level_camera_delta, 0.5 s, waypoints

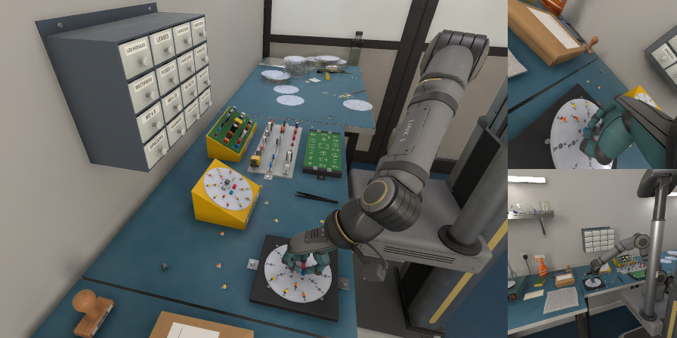R 96 461 318, 0 100 0, -96 0 28, 0, tips 15 28 91, 16 45 92, 5 37 58. Base. Camera 488, 1 58 82, 100 -1 0

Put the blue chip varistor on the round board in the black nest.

R500510500500508500501t501502499i500497498m500500500
